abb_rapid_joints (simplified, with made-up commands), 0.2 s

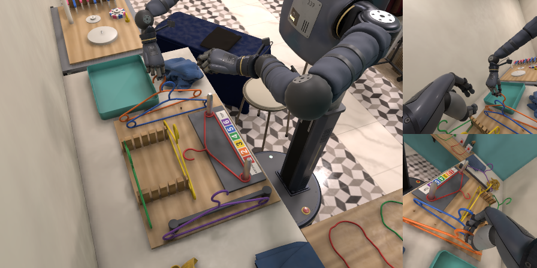R joints 65 54 -85 75 112 -61 -81, 528 -298 223, 2 -9 -100, 0 100 -9, 4, tips 15 39 123, 24 57 125, 7 58 125, -9 40 62, -21 40 56. L joints 95 29 -125 135 -18 -59 126, 411 -58 407, 30 -55 -78, -69 44 -58, 24, tips 15 -28 124, 23 -66 125, 7 -66 125, -10 -40 66, -21 -39 59. Torso joints 922. Base. Camera 752 750 1111, -23 -59 -77, -93 37 0
T_ROB_R: MoveAbsJ [64.5,53.6,-85.3,75.1,112.4,-60.9,-81.4], v10, fine, tool0;
T_ROB_R: g_MoveTo 3.5;
T_ROB_R: Set_thumb [14.9,38.9,123.4];
T_ROB_R: Set_index [24.1,56.5,125.3];
T_ROB_R: Set_middle [6.6,58.3,124.6];
T_ROB_R: Set_ring [-9.5,40.2,62.4];
T_ROB_R: Set_little [-20.8,39.9,56.2];
T_ROB_L: MoveAbsJ [94.9,29.4,-125.4,135.4,-18.1,-58.6,126.0], v10, fine, tool0;
T_ROB_L: g_MoveTo 23.5;
T_ROB_L: Set_thumb [14.5,-27.8,124.1];
T_ROB_L: Set_index [23.4,-66.5,125.2];
T_ROB_L: Set_middle [6.5,-66.1,125.2];
T_ROB_L: Set_ring [-9.7,-40.2,66.1];
T_ROB_L: Set_little [-21.1,-38.7,59.4];
Set_torso [921.8];
Set_base [0.0,0.0,0.0];

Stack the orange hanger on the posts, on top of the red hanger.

T_ROB_R: MoveAbsJ [63.8,53.8,-84.3,74.7,113.8,-61.1,-82.8], v20, fine, tool0;
T_ROB_R: g_MoveTo 0.0;
T_ROB_R: Set_thumb [16.9,51.4,119.5];
T_ROB_R: Set_index [21.6,47.7,122.3];
T_ROB_R: Set_middle [5.6,51.3,121.6];
T_ROB_R: Set_ring [-9.5,40.6,61.0];
T_ROB_R: Set_little [-20.8,39.9,54.2];
T_ROB_L: MoveAbsJ [82.2,38.0,-123.8,130.4,-48.2,-46.7,126.9], v300, fine, tool0;
T_ROB_L: g_MoveTo 24.1;
T_ROB_L: Set_thumb [14.6,-27.7,124.1];
T_ROB_L: Set_middle [6.4,-66.0,125.2];
T_ROB_L: Set_little [-20.9,-38.6,59.3];
Set_base [0.1,0.0,0.0];
